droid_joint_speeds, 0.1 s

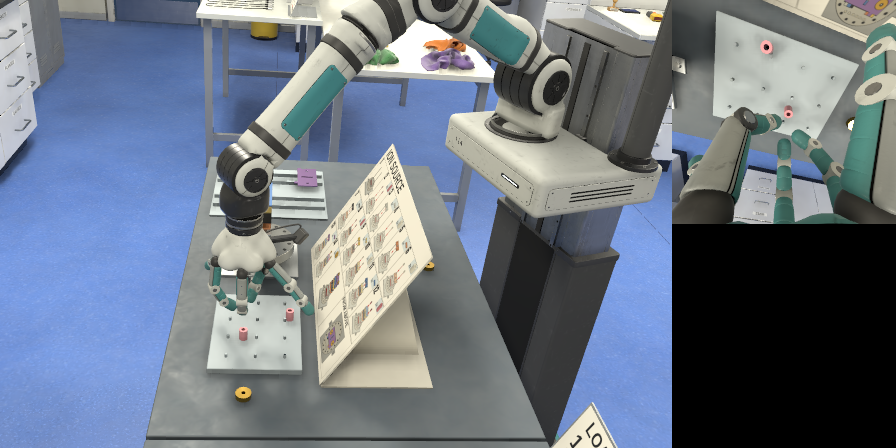R joints -11 53 83 0 45 -24, 665 121 89, 0 -1 -100, 81 59 -1, 21, tips 0 -19 146, 112 -36 130, 11 14 146, -11 15 146, -108 -35 133. Torso joints 803. Base. Camera 911 1027 793, -35 -79 -50, -93 37 8

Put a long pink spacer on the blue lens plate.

[0.00, 0.07, -0.06, 0.08, 0.04, -0.08, 0.85, 0.000, 0.000, 0.000, 0.000, 0.000, 0.000, 0.000, 0.000, 0.000, 0.000, 0.000, 0.000, -0.019, -0.005, -0.022, 0.000, 0.000, 0.000, 0.00]
